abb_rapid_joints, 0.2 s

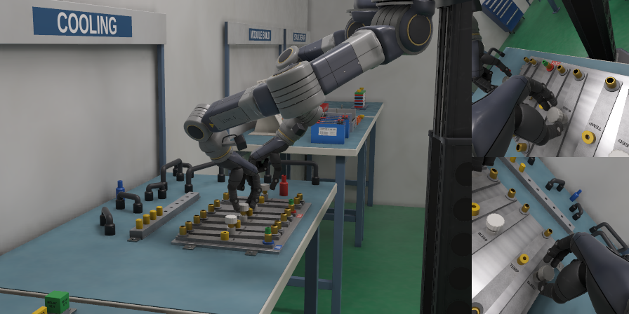R joints 45 69 -135 117 6 -71 106, 370 -129 56, 1 0 -100, 100 2 1, 31, tips 15 23 124, 24 69 125, 6 69 125, -10 42 59, -22 40 54. L joints 30 67 -101 67 109 -78 -104, 420 94 58, 0 1 -100, 72 69 1, 28, tips 17 -25 124, 24 -69 126, 6 -68 125, -10 -43 56, -22 -42 51. Torso joints 671. Base. Camera 379 1584 440, 4 -98 -18, -100 -4 0
T_ROB_R: MoveAbsJ [44.9,69.3,-135.3,117.4,6.3,-70.6,106.3], vmax, fine, tool0;
T_ROB_R: g_MoveTo 31.3;
T_ROB_R: Set_thumb [14.6,22.9,124.5];
T_ROB_R: Set_index [23.8,68.9,125.2];
T_ROB_R: Set_middle [5.6,69.4,125.2];
T_ROB_R: Set_ring [-10.3,41.7,59.4];
T_ROB_R: Set_little [-21.8,39.6,53.6];
T_ROB_L: MoveAbsJ [30.2,66.5,-100.8,67.1,109.0,-78.0,-104.1], vmax, fine, tool0;
T_ROB_L: g_MoveTo 28.3;
T_ROB_L: Set_thumb [16.7,-25.3,124.4];
T_ROB_L: Set_index [24.2,-68.6,125.5];
T_ROB_L: Set_middle [5.8,-68.5,124.8];
T_ROB_L: Set_ring [-10.0,-42.8,55.9];
T_ROB_L: Set_little [-21.9,-41.7,51.3];
Set_torso [670.8];
Set_base [0.0,0.0,0.0];

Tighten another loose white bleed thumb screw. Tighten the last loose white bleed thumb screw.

T_ROB_R: MoveAbsJ [47.0,81.9,-141.7,116.6,0.7,-42.0,95.9], vmax, fine, tool0;
T_ROB_R: g_MoveTo 31.4;
T_ROB_R: Set_thumb [14.6,23.9,124.5];
T_ROB_R: Set_index [23.8,69.1,125.2];
T_ROB_R: Set_middle [6.6,69.4,125.2];
T_ROB_R: Set_ring [-10.3,40.7,64.0];
T_ROB_R: Set_little [-21.1,39.4,57.1];
T_ROB_L: MoveAbsJ [42.0,64.8,-103.6,79.0,104.5,-62.1,-80.6], vmax, fine, tool0;
T_ROB_L: g_MoveTo 28.5;
T_ROB_L: Set_thumb [16.7,-24.3,124.3];
T_ROB_L: Set_index [24.2,-68.7,125.5];
T_ROB_L: Set_middle [5.8,-69.1,125.0];
T_ROB_L: Set_ring [-10.0,-41.8,56.9];
T_ROB_L: Set_little [-21.4,-41.3,51.6];
Set_torso [669.5];
Set_base [0.1,0.2,0.0];
